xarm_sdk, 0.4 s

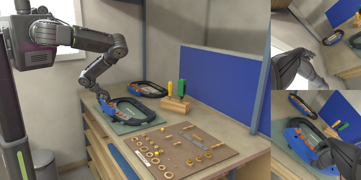R 389 -66 111, 0 0 -100, 97 -24 0, 21, tips 12 23 104, 19 56 105, 5 56 105, -9 36 47, -18 35 42. L 383 402 488, 0 0 -100, -100 0 0, 81, tips 13 10 103, 18 -89 104, 3 -90 105, -11 -90 102, -24 -88 86. Base. Camera -247 -1087 609, 62 71 -33, 74 -67 -2
right.set_servo_cartesian([389.4, -65.9, 110.7, -179.9, -0.2, 76.0])
right.set_gripper_position(216)
right.move_thumb(12.4, 23.2, 104.1)
right.move_index(19.3, 56.5, 105.3)
right.move_middle(5.0, 56.2, 105.2)
right.move_ring(-8.6, 35.8, 46.8)
right.move_little(-18.2, 35.1, 42.4)
left.set_servo_cartesian([383.0, 401.6, 487.6, -179.7, -0.2, -90.0])
left.set_gripper_position(850)
left.move_thumb(12.7, 10.4, 103.3)
left.move_index(17.7, -89.1, 104.2)
left.move_middle(3.3, -89.5, 105.2)
left.move_ring(-10.5, -90.1, 102.1)
left.move_little(-23.6, -87.9, 85.7)
base.move(0.0, 0.0, 0.0)

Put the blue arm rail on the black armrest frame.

right.set_servo_cartesian([392.8, -67.1, 105.0, -186.3, 0.1, 76.0])
right.set_gripper_position(60)
right.move_thumb(13.6, 35.3, 100.6)
right.move_index(18.8, 50.9, 104.0)
right.move_middle(4.9, 48.8, 102.6)
right.move_ring(-8.7, 36.0, 46.5)
right.move_little(-17.7, 34.4, 43.0)
left.set_servo_cartesian([383.0, 401.5, 487.7, -179.7, -0.1, -90.0])
